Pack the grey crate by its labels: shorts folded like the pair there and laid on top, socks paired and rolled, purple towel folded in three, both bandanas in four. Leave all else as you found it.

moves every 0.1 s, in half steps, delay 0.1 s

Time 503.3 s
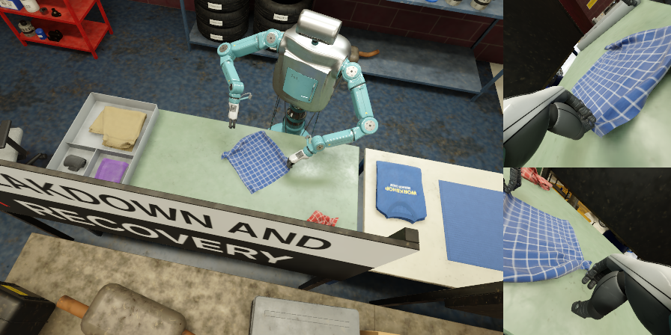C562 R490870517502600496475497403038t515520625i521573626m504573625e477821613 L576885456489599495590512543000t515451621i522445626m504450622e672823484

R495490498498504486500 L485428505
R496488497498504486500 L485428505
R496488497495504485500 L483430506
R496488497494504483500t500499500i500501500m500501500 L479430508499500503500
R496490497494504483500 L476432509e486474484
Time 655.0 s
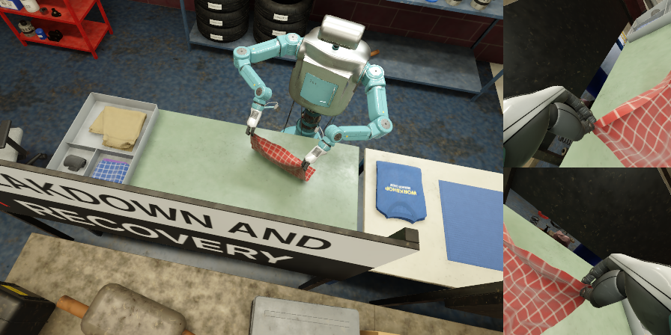C562 R515831472492598484455482412000t515548621i523553625m503550623e500790569 L583831423487598487569519570000t513454622i522448624m504448624e676800466

R479540470494500502500 L479540470495500504500
R477540471494500502500 L479540470495500504500
R479540470494500502500 L479538470495500504500
R479542470494500502500 L479540470497500503500
R479540470494500502500 L479542470497500503500
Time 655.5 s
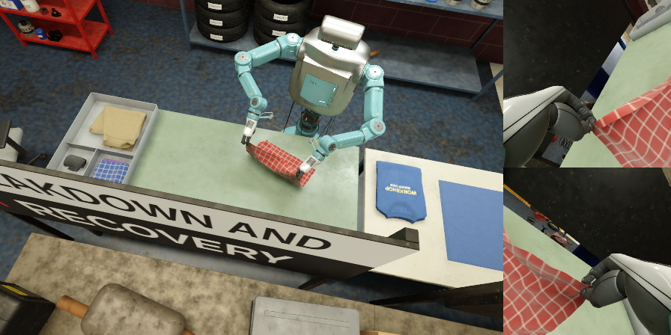C562 R509842463490597480456477413000t515548621i523553625m503550623e502795565 L577841414484597483568523570000t513454622i522448624m504448624e669806467

R478542473494500502500 L479544470495500504500
R479542472494500502500 L479544472495500504500
R479544472495500504500 L479542472495500504500
R480542474495500504500 L482540473495498504500
R484534478 L484534478
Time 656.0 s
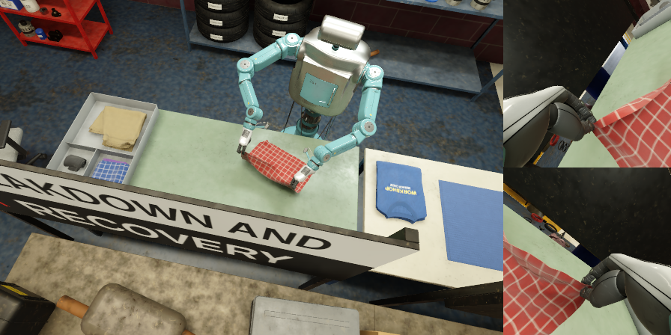C562 R503853456487596476457473414000t515548621i523553625m503550623e505802560 L571853407480596480567528569000t513454622i522448624m504448624e660810470

R489524485 L489526485496500502500
R492512492498500501500 L494512492
L497504497
R500500500
hold
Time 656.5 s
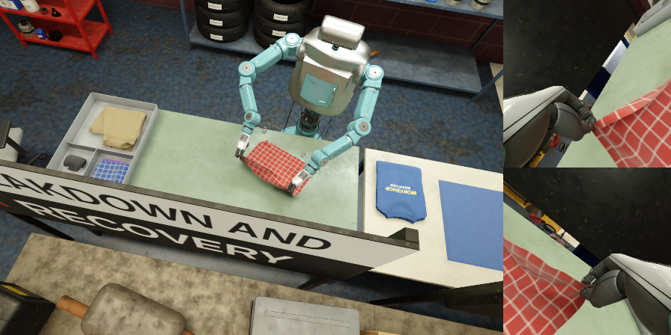C562 R501857453487596474457471415000t515548621i523553625m503550623e508805558 L569857404480596479567530568000t513454622i522448624m504448624e654812472

hold
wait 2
R506496504 L509496505e517494493
R515494509 L519494514502500499500
R524490516501500497500e491490510 L529492522
R531490522e489488511 L536492528504500498500
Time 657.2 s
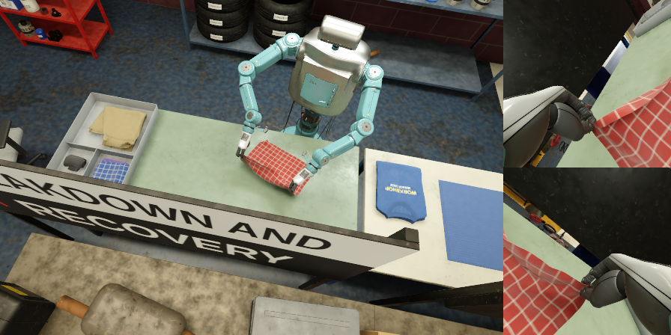C562 R503857454487596474457471415000t515548621i523553625m503550623e507805558 L571856406480596479567529569000t513454622i522448624m504448624e658811471

R530490524504502498500 L537492530504500498500
R531494526504502498500 L536494533504500498500
R531496528503500497500 L534498533505500496500
R530500531503500497500 L531498532i497519490
R528502531506500498500 L529502533505500496500
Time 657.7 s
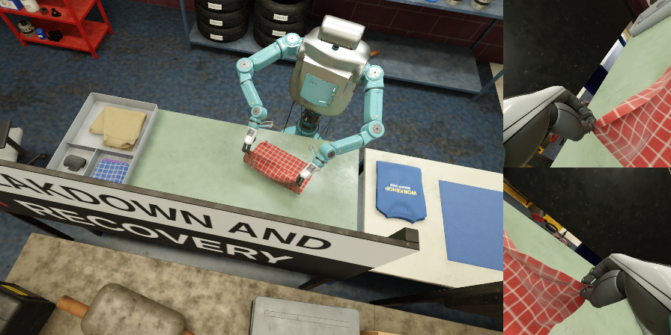C562 R511855461489597477456474414000t515548621i523553625m503550623e505803562 L581855414482597482567526570000t513454622i522448624m504448624e672813469

R527506534507500497500 L527506534507500495500
R528510536507500497500 L526508535507502495500
R528512536507500495500 L524512536507502495500
R526514537507500495500 L526516535506500493500
R526516537507500497500e493496514 L524518536506500493500
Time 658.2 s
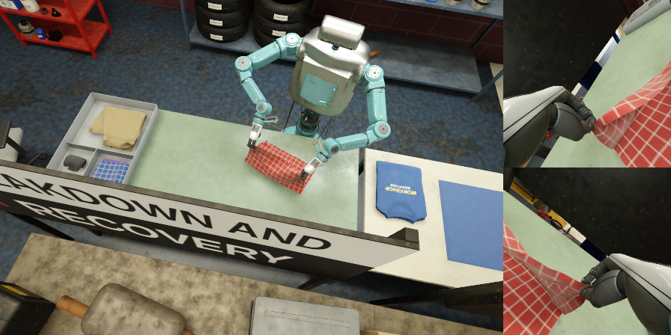C562 R519857471492598482455480413000t515548621i523553625m503550623e503804566 L588857424486598487569519570000t513454622i522448624m504447624e680814470

R526518537507500497500 L523518534507500495500
R524518536507500497500 L522518532507500495500
R526522535509500496500 L522520532506500493500e520498502
R525524533509500496500 L522522532506500493500
R524526531508500494500 L521526530507500495500
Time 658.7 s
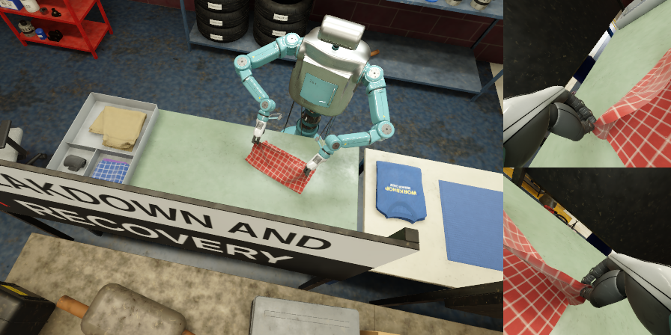C562 R526862480494599489455488412000t515548621i523553625m503550623e501804569 L594862433492599491569512571000t513454622i522448624m504447624e686815471

R522528532508500494500 L521530528508500494500
R521530530509500496500 L521530528508500492500
R523532529509500496500 L519530529506500493500
R522532527507500497500 L518532527506500493500
R521532528507500495500 L519534525506500493500
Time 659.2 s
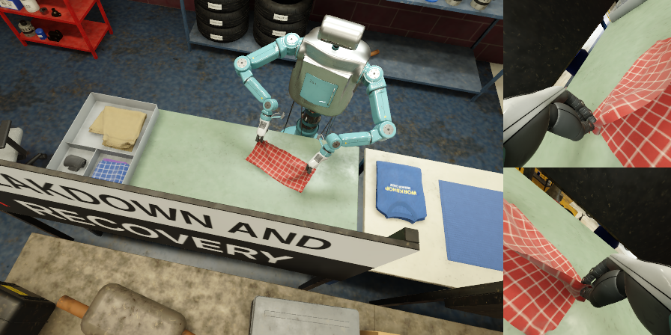C562 R532870489498600497454496411000t515548621i523553625m503550623e501808571 L600870440497600497570504572000t513454622i522448624m504447625e690817472

R520534526507500495500 L516534523507500495500
R519534525506500498500 L516534523505500496500
R519536525506500498500e504512500 L516536522505500496500
R516536523506500498500e503510501 L515536520505500496500
R514532518506500498500 L511532517505500496500m501511494
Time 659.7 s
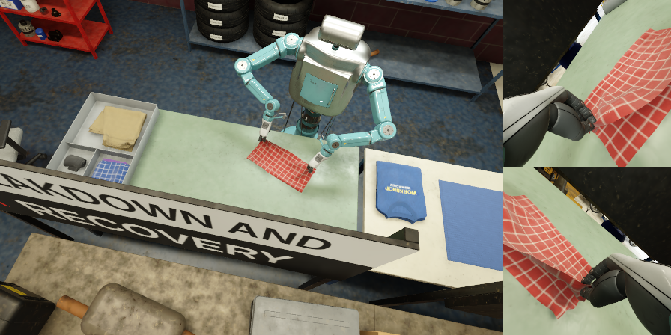C562 R537879496501600502454502411000t515548621i523553625m503551623e502812573 L604879447501600502570498572000t513454622i522448624m504447625e693820474

R510524513 L507524512
R505512507502500499500 L505512507m500511494
hold
hold
hold
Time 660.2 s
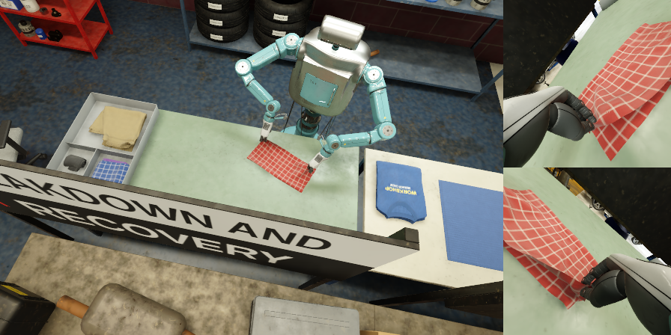C562 R539883498502600504454505411000t515548621i523553625m503551623e503814573 L606883449503600504569495572000t513453622i522448624m504447625e694822475

hold
R500504500 L500504500
R499508503 L501510502499502498500
R500514504 L503516503
R500518504 L504518505
R500520504 L505520507
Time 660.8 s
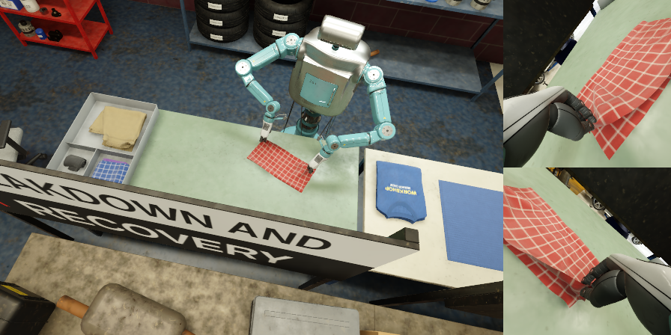C562 R539885499502600504454505411000t515548621i523553625m503551623e503814573 L606885449504600503570495571000t513453622i522448624m504447625e693823476

R500520504 L504520505
R502520504498500501500 L506520504498500501500
R502518504496500502500 L506520504496500502500e506504504
R502516504496500502500 L506516504497500503500
R502512504496500502500 L503512503497500503500
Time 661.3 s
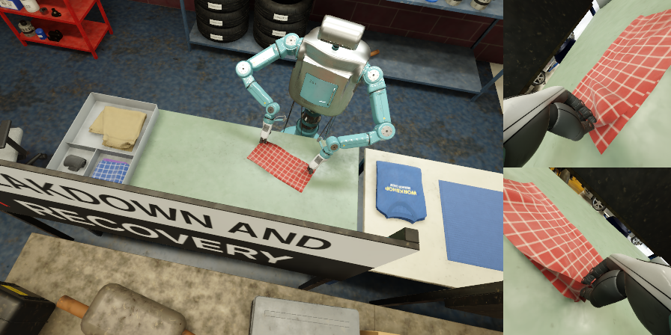C562 R539890500502600503454503411000t515548621i523553625m503551623e504817574 L608890451503600502570497571000t513453622i522448624m504447625e694825477

R502508504490500507500t503517491i497484492m501496498 L504508505492500508500t505482491i498514493m501507496
R502504506484500509500t502501499i498495497m501502500 L504502505488500512500t503497499i498503498m501501499
R503500507t501487503i499505500m501509502 L504500505t502511502i499493501m500493500
R502498506i499504500m501506502 L504498505t501511503i498495502m500496501
R502500504502500499500t501481504i499509501m500510502 L503500503t502517503i498490501m500491500
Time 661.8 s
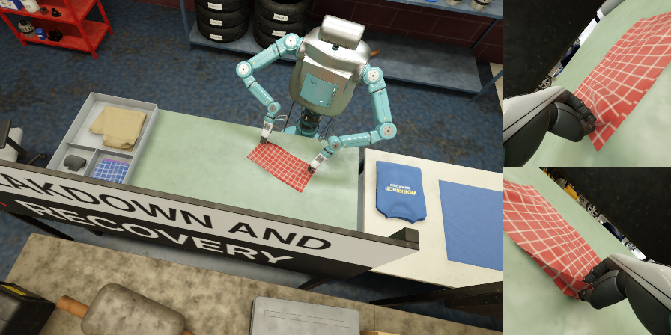C562 R539891501497600494454494411000t514543622i522556625m504556624e504820576 L609892451496600496570506571000t514458623i522444625m504443625e698827479

R502500506t500491502i499505501m500504501 L503500503502500499500t501507501i499496500m500497500
R502500506502500499500t500492500i500507500m500507500 L504500505t500508500i499493500m500493500
R504500505502500499500t500500499i500501500m500501500 L504498505501500497500t500501500i500499500m500499500
R504500505t500495500i500506500m500506500 L506500504t500506500i500494500m500494500
R504500505502500499500t500499500i500502500m500502500 L504500505502500499500t500501500i500498500m500498500
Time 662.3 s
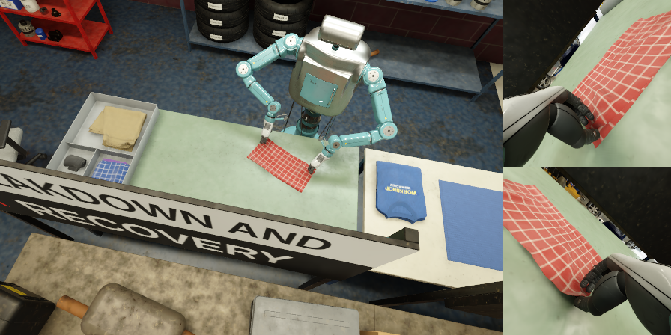C562 R540891502498600496454496411019t515530624i521563625m504564625e504820577 L610891453498600497570504571019t515471625i521437626m504436625e699826480

R502500506t500493500i500507500m500507500 L504500505502500499500t500506500i500493500m500493500
R502500506502500499500t500498500i500502500m500501500 L504500505t500501500i500498500m500498500
R502500506t500494500i500506500m500506500 L504500505502500499500t500507500i500493500m500494500
R502500506t500498500i500502500m500501500e497494499 L504500505t500502500i500499500m500499500
R502500506t500493500i500507500m500507500 L503500503t500507500i500494500m500494500
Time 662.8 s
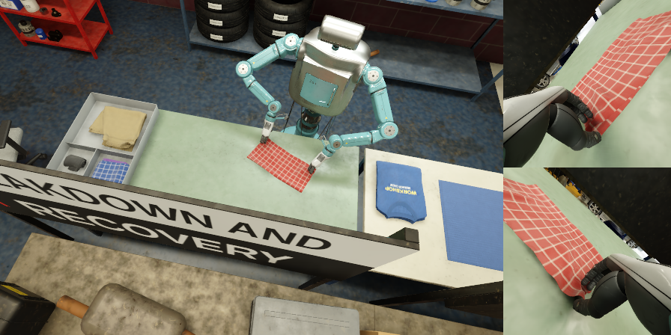C562 R541892504499600497454497411032t515524624i521570625m504570625e504820577 L611891454498600498570503571032t515476624i521429626m504429625e700826480

R504498505 L503500503t500506500i500495500m500495500
L503500503t500505500
hold
R500494504 L501492502
R502484506 L501484502
